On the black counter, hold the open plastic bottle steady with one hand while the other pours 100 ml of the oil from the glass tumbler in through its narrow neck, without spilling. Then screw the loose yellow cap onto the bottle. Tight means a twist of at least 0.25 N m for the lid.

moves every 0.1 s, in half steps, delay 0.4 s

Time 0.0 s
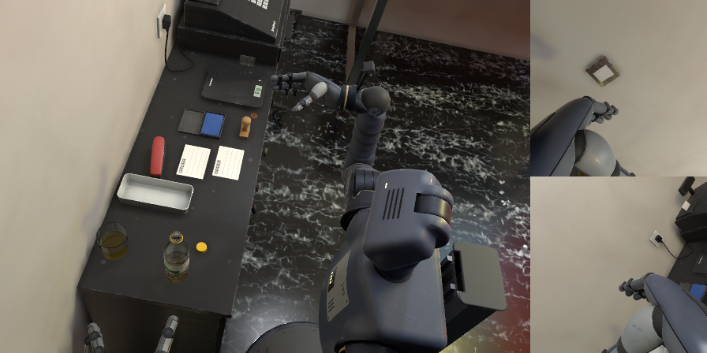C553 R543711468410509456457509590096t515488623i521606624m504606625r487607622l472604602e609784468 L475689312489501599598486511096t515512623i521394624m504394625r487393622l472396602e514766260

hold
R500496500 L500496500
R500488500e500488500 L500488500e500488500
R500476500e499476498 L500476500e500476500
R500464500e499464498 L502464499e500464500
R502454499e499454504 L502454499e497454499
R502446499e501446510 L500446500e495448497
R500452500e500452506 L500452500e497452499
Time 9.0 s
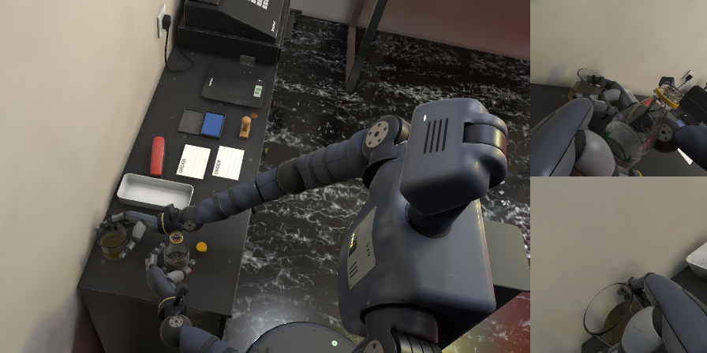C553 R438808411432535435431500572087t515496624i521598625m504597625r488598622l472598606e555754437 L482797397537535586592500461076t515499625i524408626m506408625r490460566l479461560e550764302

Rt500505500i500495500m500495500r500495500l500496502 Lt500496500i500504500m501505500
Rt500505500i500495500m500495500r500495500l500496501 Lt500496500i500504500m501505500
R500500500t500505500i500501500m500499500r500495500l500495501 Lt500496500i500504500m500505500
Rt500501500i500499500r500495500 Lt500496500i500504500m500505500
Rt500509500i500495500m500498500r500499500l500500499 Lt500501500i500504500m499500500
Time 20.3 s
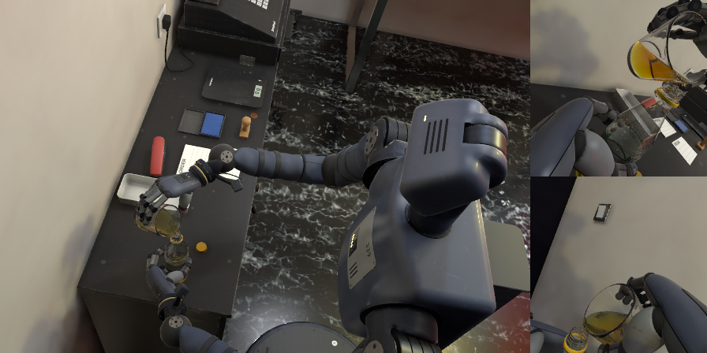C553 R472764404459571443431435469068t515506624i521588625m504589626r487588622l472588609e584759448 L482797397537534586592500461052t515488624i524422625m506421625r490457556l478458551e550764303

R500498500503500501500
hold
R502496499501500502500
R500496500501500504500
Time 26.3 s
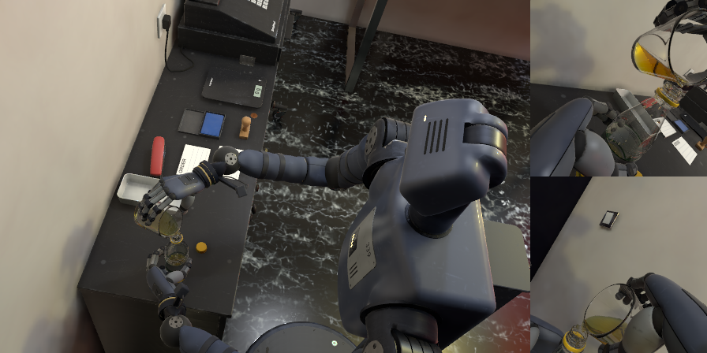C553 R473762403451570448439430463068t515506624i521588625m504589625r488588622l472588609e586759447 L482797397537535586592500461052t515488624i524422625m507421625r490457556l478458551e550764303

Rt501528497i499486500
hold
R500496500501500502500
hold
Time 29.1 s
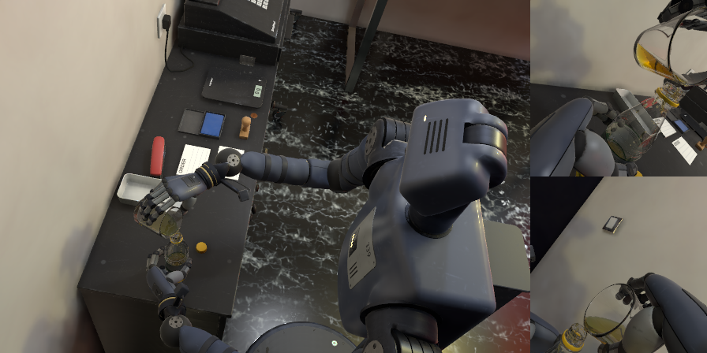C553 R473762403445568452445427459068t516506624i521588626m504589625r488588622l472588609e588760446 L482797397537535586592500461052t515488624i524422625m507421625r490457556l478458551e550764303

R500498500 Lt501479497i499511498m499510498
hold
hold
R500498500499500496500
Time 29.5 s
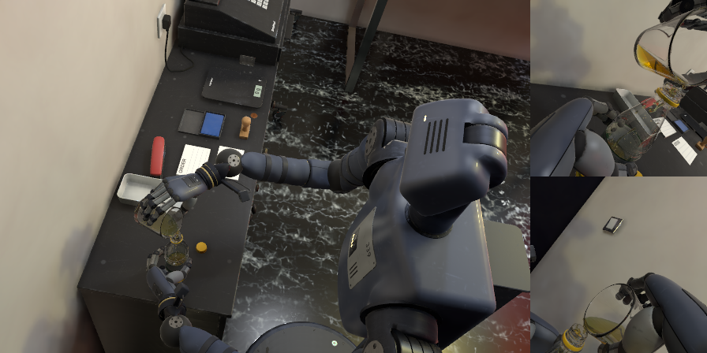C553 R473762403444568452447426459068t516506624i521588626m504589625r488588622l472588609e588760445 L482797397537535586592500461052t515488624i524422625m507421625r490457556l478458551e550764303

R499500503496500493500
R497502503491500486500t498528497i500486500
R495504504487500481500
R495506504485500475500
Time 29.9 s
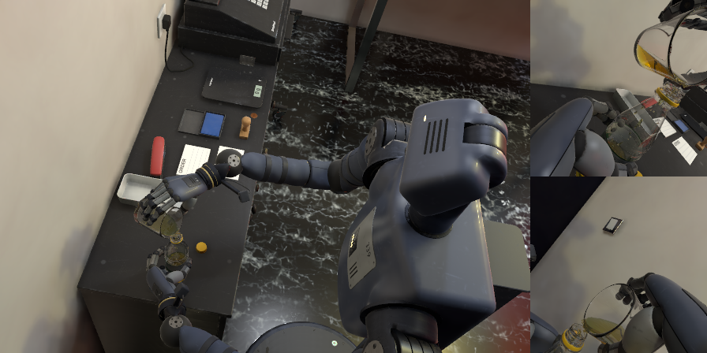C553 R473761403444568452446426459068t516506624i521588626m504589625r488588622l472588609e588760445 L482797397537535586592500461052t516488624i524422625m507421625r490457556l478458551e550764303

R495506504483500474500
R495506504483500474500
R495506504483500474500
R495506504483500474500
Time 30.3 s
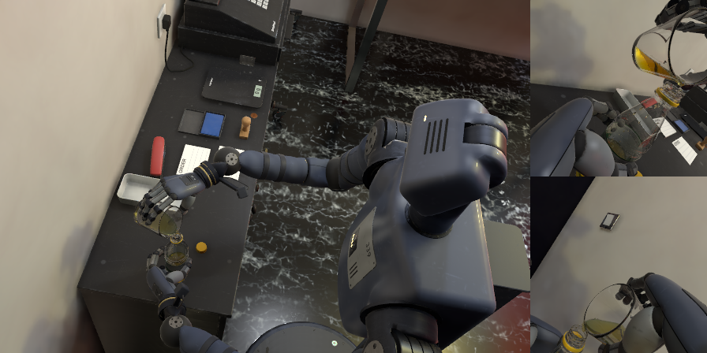C553 R473762403450570448440429463068t515506624i521588626m504589625r488588622l472588609e587760447 L482797397537535586592500461052t516488624i524422625m507421625r490457556l478458551e550764303

R497506503486500477500
R498502501491500486500
Rt501527497m500492499
hold
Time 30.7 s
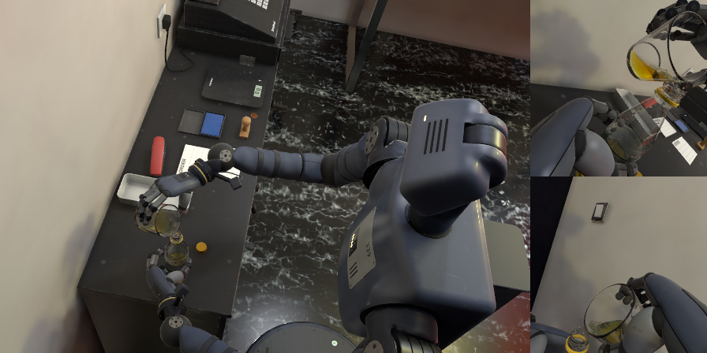C553 R472764404464571439427438472068t514506624i521588626m504589625r488589622l472588609e583758449 L482797397537535586592500461052t516488624i524422625m506421625r490457556l478458551e550764303

hold
R501498502
hold
hold
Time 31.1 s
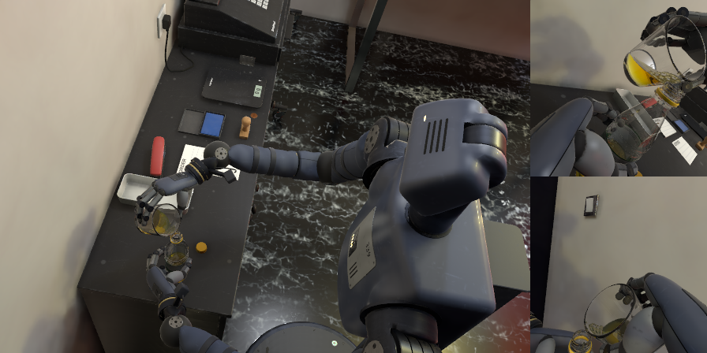C553 R472765404472569434420445476068t514506624i521588626m504589625r488589622l472588609e581757450 L482797397537535586592500461052t516488624i524422625m506421625r490457556l478458551e550764303

hold
hold
hold
Rt502528497r500496500
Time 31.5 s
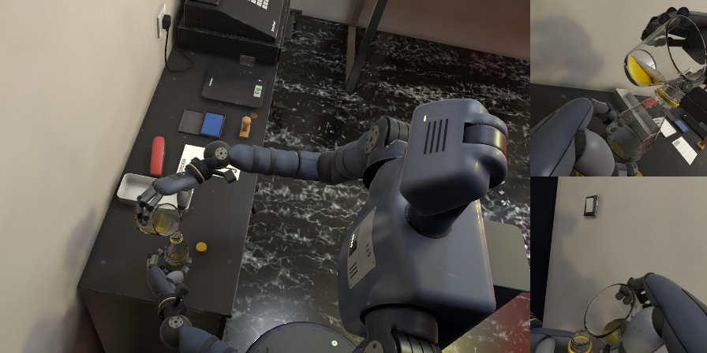C553 R472765404472569434420445476068t514506624i521588626m504589625r488589622l472588609e581757450 L482797397537535586592500461052t516488624i524422625m506421625r490457556l478458551e550764303

hold
hold
hold
hold
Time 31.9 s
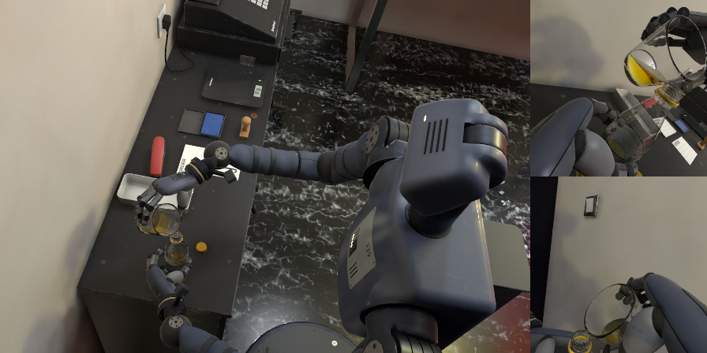C553 R472765404472569434420445476068t514506624i521588626m504589625r488589622l472588609e581757450 L482797397537535586592500461052t516488624i524422625m507421625r490457556l478458551e550764303

Lt499479497m499509498
hold
hold
hold
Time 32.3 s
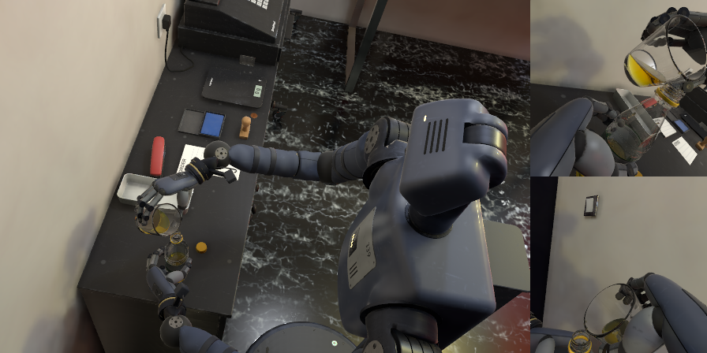C553 R472765404472569434420445476068t515506624i521588626m504589625r487589622l472588609e581757450 L482797397537535586592500461052t516488624i524422625m507421625r490457556l478458551e550764303

hold
hold
hold
R489500506496504495500
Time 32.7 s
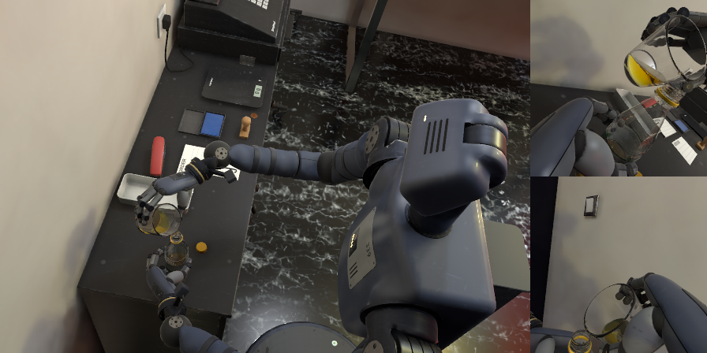C553 R472765404472569434420445476068t515506624i521588626m504589625r487589622l472588609e581757450 L482797397537535586592500461052t515488624i524422625m506421625r490457556l478458551e550764303

R479502513492506488500
R470502518488508483500
R467504522485510482500
R461504524482514479500
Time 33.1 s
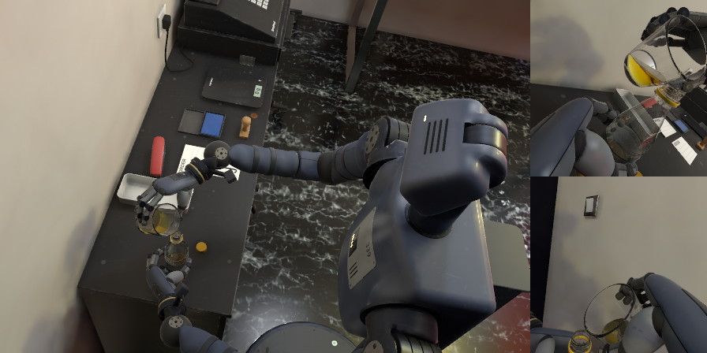C553 R472765404472569434420445476068t515506624i521588626m504589625r487589622l472588609e581757450 L482797397537535586592500461052t515488624i524422625m506421625r490457556l478458551e550764303

R458504527480514477500
R456506527479516475500
R456508527479516475500
R462510525482518477500
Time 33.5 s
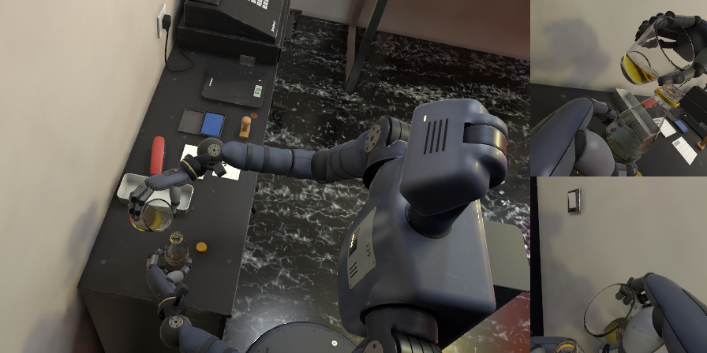C553 R466766407476567429413453485068t515506624i521588626m504589625r487589622l472588609e576756450 L482797397537535586592500461052t515488624i524422625m506421625r490457556l478458551e550764303

R465514522480522479500
R470520517481524481500
R474520511482526483500
R481524506485530486500
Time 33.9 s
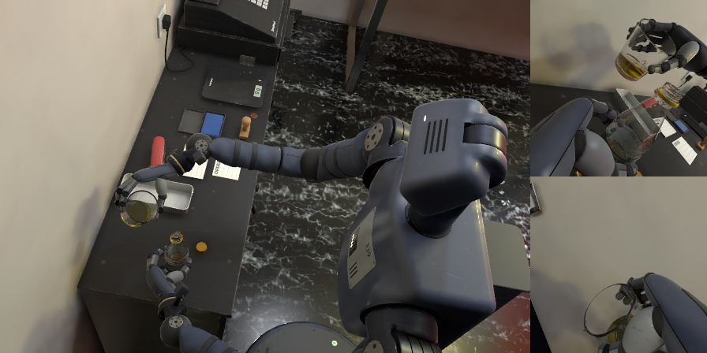C553 R457767412479559422405468502068t515506624i521588626m504589625r487589622l472588609e569755449 L482797397537535586592500461052t515488624i524422625m506421625r490457556l478458551e550764303

R488530502485532488500
R493532498489534491500
R498536494490534495500
R499540490491536497500
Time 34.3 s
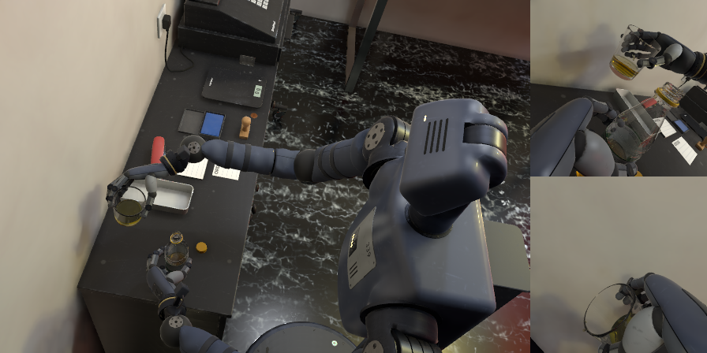C553 R450771416473550418404484521068t515506624i521588626m504589625r487589622l472588609e566755447 L482797397537535586592500461052t515488624i524422625m506421625r490457556l478458551e550764303

R498548488491536497500
R496562487491532497500e511524431
R493578485492528496500e502514449
R491580486497518497500
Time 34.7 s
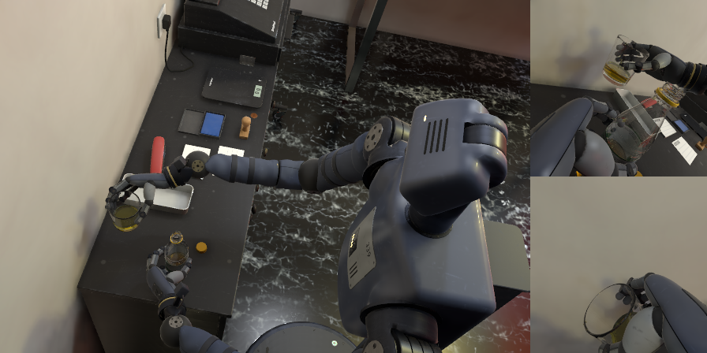C553 R448778416457545422411493545068t515506624i521588626m504589625r487589622l472588609e570759441 L482797397537535586592500461052t515488624i524422625m506421625r490457556l478458551e550764303

R490572489
R491558492
R493548498500500500500
R495536497
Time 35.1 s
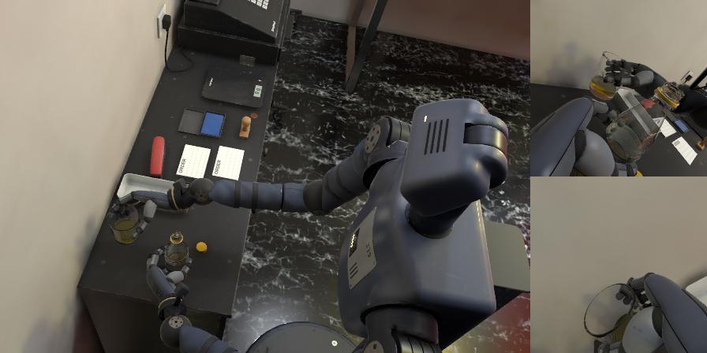C553 R446791414440541431424499565068t515506624i521588626m504589625r487589622l472588609e573764428 L482797397537535586592500461052t515488624i524422625m506421625r490457556l478458551e550764303

R496526501
R498512501
hold
hold
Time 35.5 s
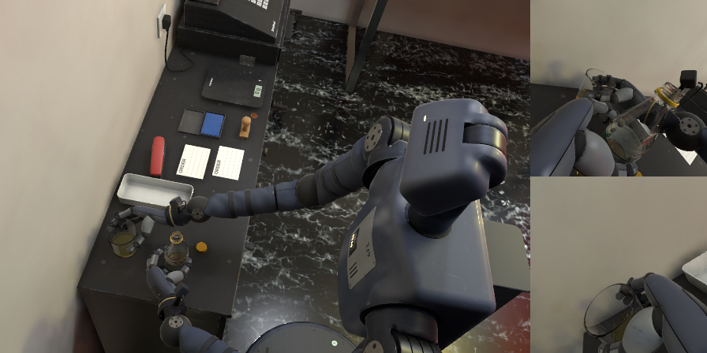C553 R444804411439541433426500567067t515506624i521588626m504589625r487589622l472588609e567761434 L482797397537535586592500461052t515488624i524422625m506421625r490457556l478458551e550764303

hold
R500500500
hold
hold
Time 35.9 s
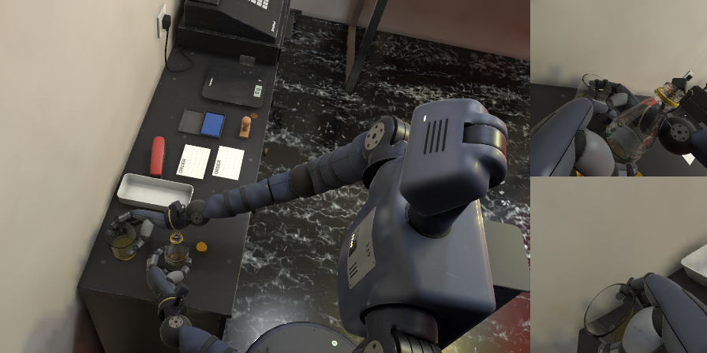C553 R444807412438541433426500567067t515506624i521588626m504589625r487589622l472588609e564758438 L482797397537535586592500461052t515488624i524422625m506421625r490457556l478458551e550764303

hold
hold
hold
hold
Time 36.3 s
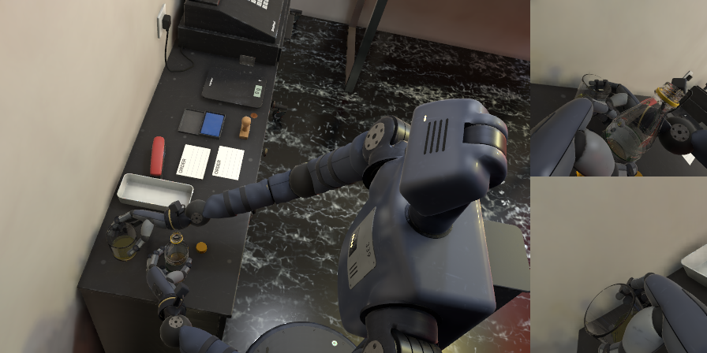C553 R444807412439541433426500567067t515506624i521588626m504589625r487589622l472588609e564758438 L482797397537535586592500461052t515488624i524422625m506421625r490457556l478458551e550764303

hold
hold
hold
Rt503527497m501492499r500496500
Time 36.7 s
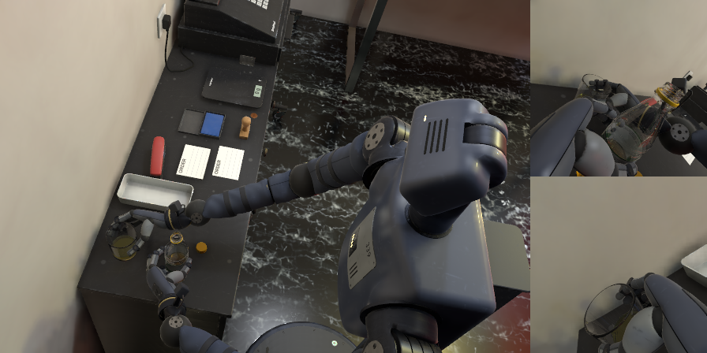C553 R444807412439541433426500567067t515506624i521588626m504589625r487589622l472588609e564758438 L482797397537535586592500461052t515488624i524422625m506421625r490457556l478458551e550764303

hold
R500502500t502523498i500488500m501493500r500497500
Rt500510500i500495500m500497500r500499500
R501502502t499499500i500501500m500501500r500501500
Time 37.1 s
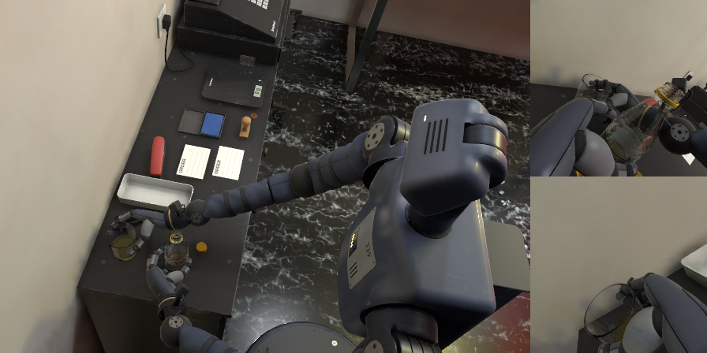C553 R444807412439541433426500567067t515506624i521588626m504589625r487589622l472588609e564758438 L482797397537535586592500461052t515488624i524422625m506421625r490457556l478458551e550764303

R516490518499500498500t499498500i500502500m500502500r500502500l500502499
R534476537t500497500i500503500m500503500r500503500l500503499
R553460552502498499500t500497500i500504500m500504500r500504500l500505498
R562448559506496498500t501490500i500510500m500509500r500510500l499510496
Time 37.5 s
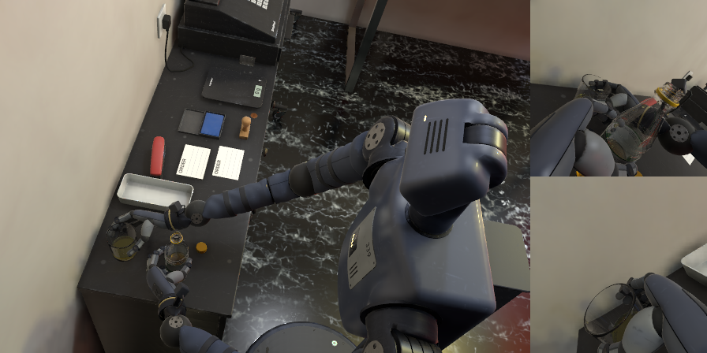C553 R444808412439541433426500567068t516506624i521589626m504589626r487589622l472588609e563758438 L482797397537535586592500461052t515488624i524422625m506421625r490457556l478458551e550764303

R561434543515490495500t501486499i500511500m500513500r500511500l499513494
R551424519525486492500i500507500r500509500
R539424495530482490500t500496499i500504499r500506500l500507497
R530430483530480488500l500505497
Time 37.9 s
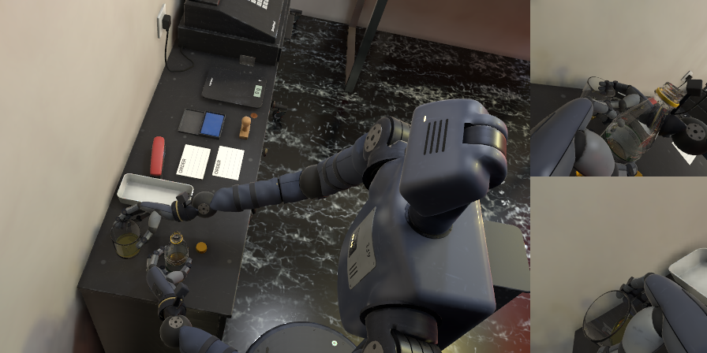C553 R450803418439542432426500567076t515502624i521593625m504593626r487592622l473590609e574761439 L482797397537534586592500461052t515488624i524422625m506421625r490457556l478458551e550764303

R525436479530480488500
R523444475530480490500
R523454475530480490500
R526468477530480488500l500499501
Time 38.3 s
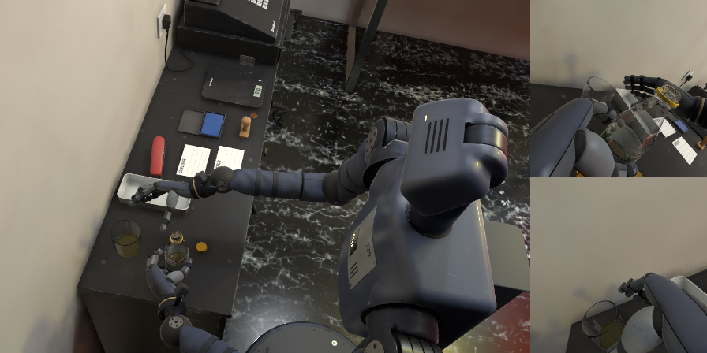C553 R463787423450558436419494558096t515489623i521604625m504605626r487605622l472601604e587763439 L482797397537535586592500461052t515488624i524422625m506421625r490457556l478458551e550764303

R530484482532480487500
R533498485532480487500l499500500
R536512488530480488500
R541526490530480488500l500501500
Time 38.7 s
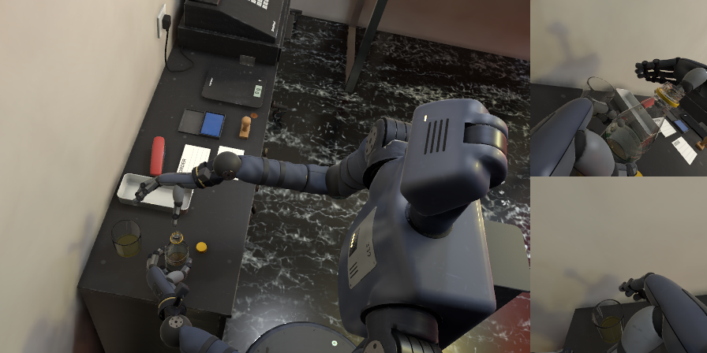C553 R468777419462573443412490546096t515489623i521605624m504605626r487606622l472604602e587762442 L482797397537535586592500461052t515488624i524422625m506421625r490457556l478458551e550764303

R544542494530480488500
R547556497530480488500
R548568499530480488500
R549574502532480489500
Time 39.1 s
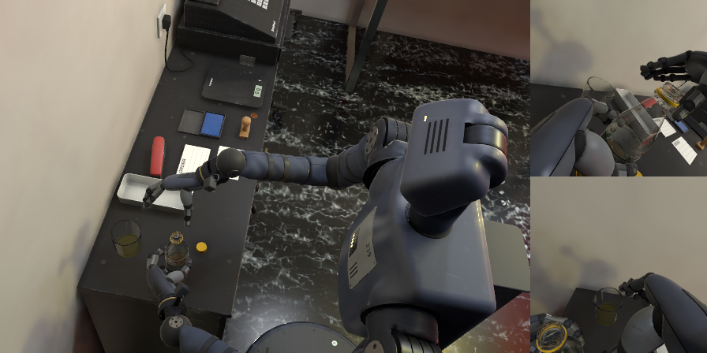C553 R476777417477588458405489530096t515489623i521605624m504605626r487606622l472602604e586759448 L482797397537535586592500461052t515488624i524422625m506421625r490457556l478458551e550764303

R549574502530480490500
R547568501528482489500
R539556502522486490500
R528544501517490494500
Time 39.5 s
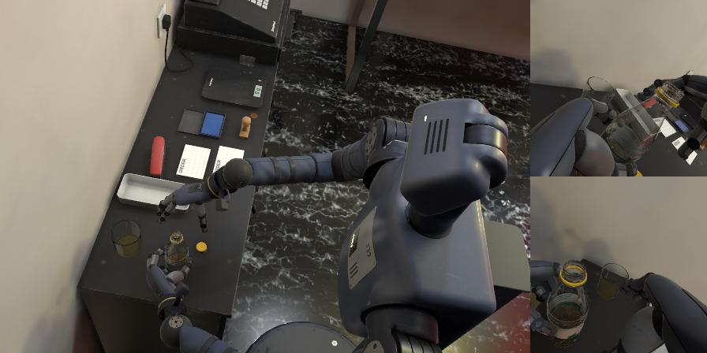C553 R486788416490597476401493514096t515489623i521605624m504605626r487606622l472604603e590757452 L482797397537535586592500461052t515488624i524422625m506421625r490457556l478458551e550764303

R517528501511494496500
hold
hold
hold
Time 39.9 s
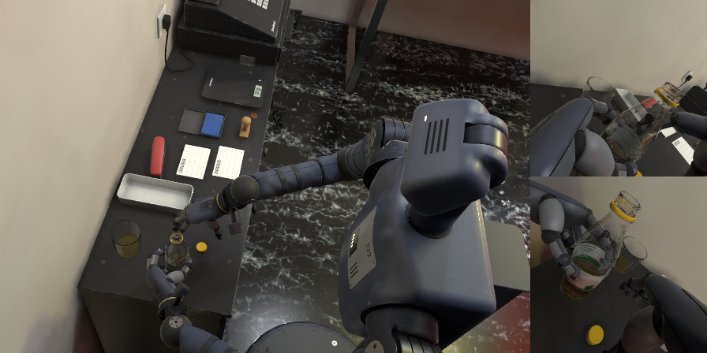C553 R496803418499600495400499500096t515489623i521605624m504605626r487606622l472604603e595756453 L482797397537535586592500461052t515488624i524422625m506421625r490457556l478458551e550764303

hold
hold
hold
Ri501500500r500484501l500496502
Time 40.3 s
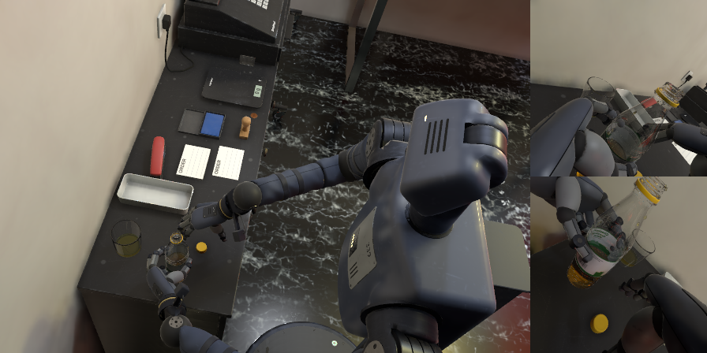C553 R499806418501600500400501498096t515489623i521605624m504605626r487606622l472604603e596756453 L482797397537535586592500461052t515488624i524422625m506421625r490457556l478458551e550764303

Rt500499500i502500500m501501500r501452489l503470507
Ri503501500m502501500r502440465l506443492
Rr503455449l507442463
Rr502482460l504467454
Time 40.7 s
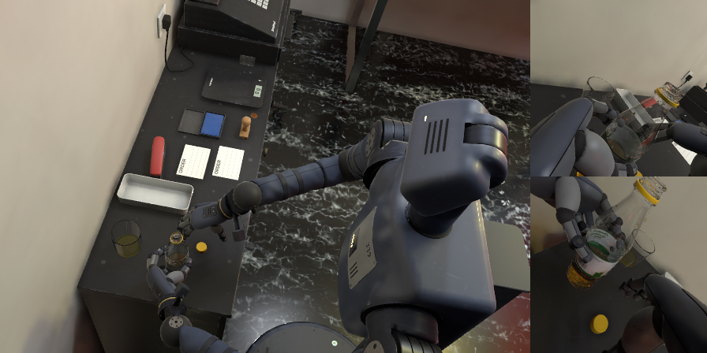C553 R499806418501600500400501498096t515489623i521605624m504605626r487605622l472603603e596756453 L482797397537535586592500461052t515488624i524422625m506421625r490457556l478458551e550764303

Rl500493467
Rl500502487
Rt500502501i500498501m500498500r500500495l501501495
R500510500t500510501i500489501m500489499
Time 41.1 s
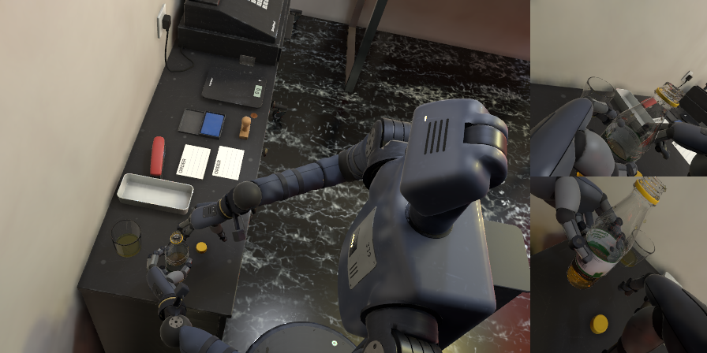C553 R499806418500600500400501498096t515488623i524606624m506606626r489543589l478546594e596756453 L482797397537535586592500461052t515488624i524422625m506421625r490457556l478458551e550764303

R501522497500498500500t500511501i500488501m500489500l500500499
R501532497t500513500i500488500m500488500
R500536500t500512500i500489500m500488500
R500536500t500513500i500488500m500488500
